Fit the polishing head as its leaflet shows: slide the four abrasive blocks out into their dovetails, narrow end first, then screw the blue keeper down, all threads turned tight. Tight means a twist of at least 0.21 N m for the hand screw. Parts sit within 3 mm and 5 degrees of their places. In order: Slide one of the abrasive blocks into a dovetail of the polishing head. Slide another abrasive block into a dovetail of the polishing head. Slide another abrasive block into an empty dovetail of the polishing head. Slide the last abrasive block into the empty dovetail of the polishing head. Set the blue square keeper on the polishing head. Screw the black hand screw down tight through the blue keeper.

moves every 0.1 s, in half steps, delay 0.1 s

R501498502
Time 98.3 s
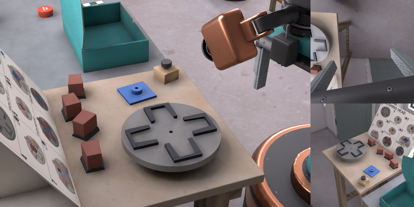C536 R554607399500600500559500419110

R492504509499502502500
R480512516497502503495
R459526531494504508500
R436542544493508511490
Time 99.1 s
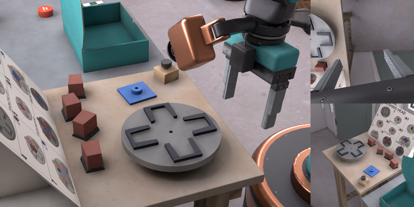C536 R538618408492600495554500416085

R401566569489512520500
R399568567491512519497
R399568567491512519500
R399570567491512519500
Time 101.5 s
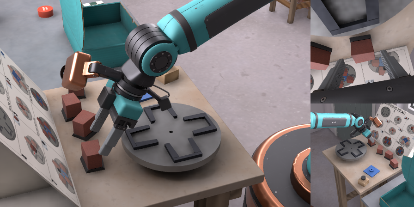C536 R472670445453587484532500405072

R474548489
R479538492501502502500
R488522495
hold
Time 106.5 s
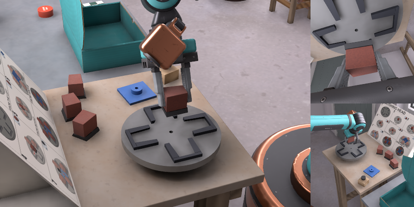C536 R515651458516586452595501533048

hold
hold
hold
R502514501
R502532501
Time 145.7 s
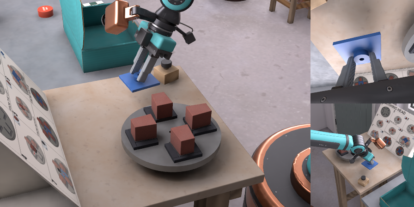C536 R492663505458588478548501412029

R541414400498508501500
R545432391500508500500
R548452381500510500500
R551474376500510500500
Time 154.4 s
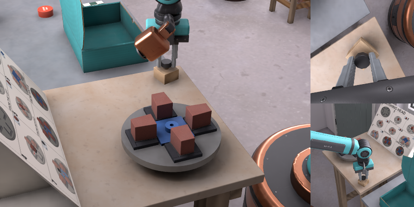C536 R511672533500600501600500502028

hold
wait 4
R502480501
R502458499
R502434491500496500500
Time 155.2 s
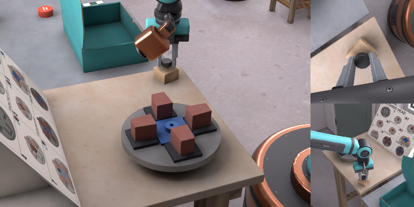C536 R511671533500600501600500502028

R502422479500488500500
R504426457500474500500
R507438439500462500500
R509452424500456500500
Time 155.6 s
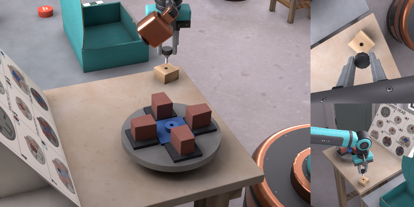C536 R511659528500600501599500511028

R507462419500452500500
R507468417498450501500
R509472416498450501500
R509472416498450501500
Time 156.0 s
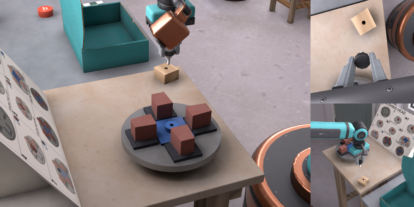C536 R512653515500600501593500538028

R508472414500450500500
R508472414499450498500
R508472414499450498500
R506472415499450498500
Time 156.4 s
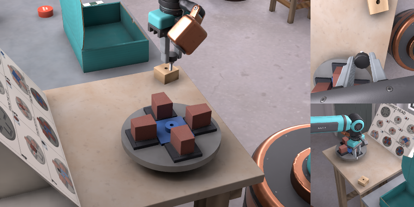C536 R513649501500600501578500563028

R506474415498452501500
R506476415498452501500
R506480415498450501500
R505484417500450500500
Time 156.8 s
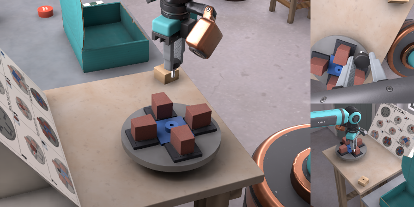C536 R514645487500600501557500582028

R501488418500450500500
R500496423500450500500
R499502427500450500500
R499512432500450500500
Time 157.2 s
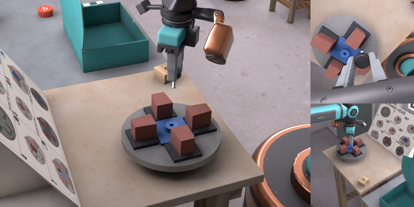C536 R514644472499600501527499596028

R498520436498452501500
R496530443498452501500
R496538451500456500500
R497542463500464500500
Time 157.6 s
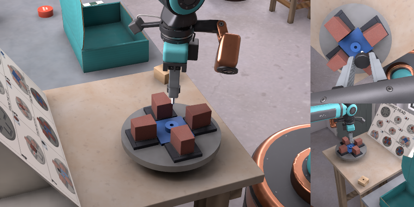C536 R513647463499600501503500600028

R497540476500474500500
R500528487
hold
hold
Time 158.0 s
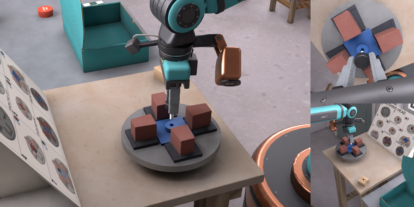C536 R512654459499600501489499599028

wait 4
R501498502
hold
hold
hold
R502504501
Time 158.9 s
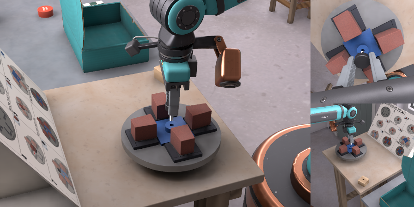C536 R512654459499600501489499599028

R505512503
R505516503
R503518503
R501518502
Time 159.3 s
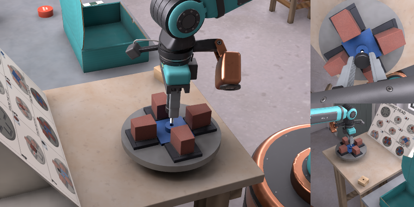C536 R513657459499600501489499599028

R500520500
R500520500
R502518499
R502516499
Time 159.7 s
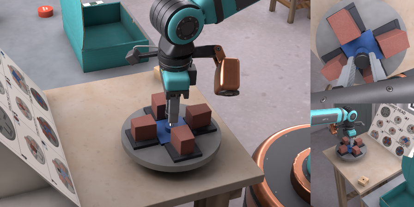C536 R512661459499600501489499599028

R502514499
hold
hold
hold
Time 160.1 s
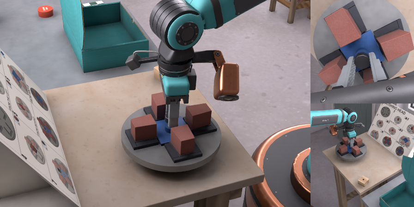C536 R512662459499600501489499599028

R502500501500544500500
R502500501500590500500
R502500501500626500500
R502500501498638501500
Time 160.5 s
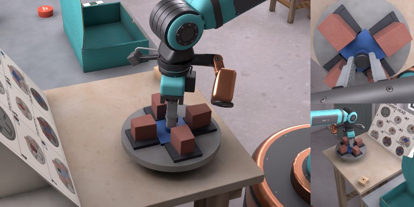C536 R512663459499600501527499596028

R501500502498642501500
R501500502498644501500
R501500502498644501500
R501500502500644500500
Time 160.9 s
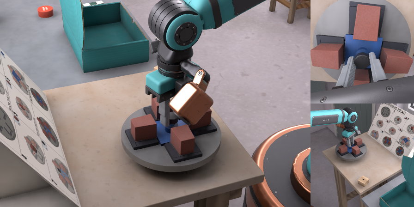C536 R512663459500600501584499555028

R501500502500644500500
R501500502501644502500
R502500501501644502500
R502500501500642500500
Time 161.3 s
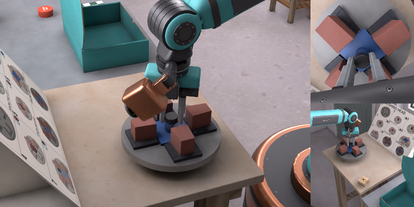C536 R512663459501600500597499476028

R502500501500642500500
R501500502500644500500
R502500501500644500500
R502500501500644500500
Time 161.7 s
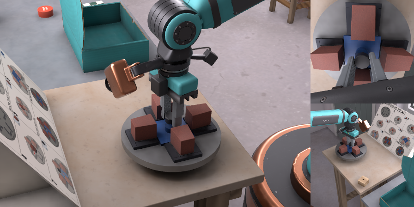C536 R512663459501600500549499413028

R502500501500644500500
R502500501500644500500
R502500501500644500500
R502500501499644498500
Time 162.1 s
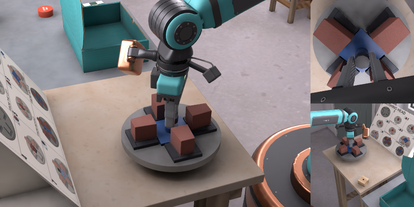C536 R512663459500600499469499405028

R502500501499644498500
R502500501499642498500
R502500501500642500500
R502500501500642500500
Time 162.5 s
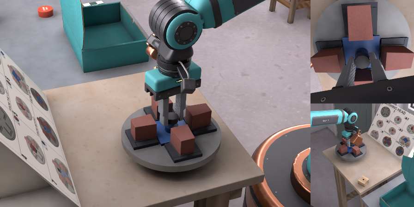C536 R512663459500600499409499458028

R502500501500644500500
R502500501500644500500
R502500501500644500500
R502500501500636500500
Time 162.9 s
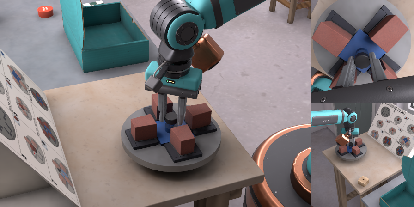C536 R512663459499600500408499538028

R502500501500598500500
hold
hold
hold
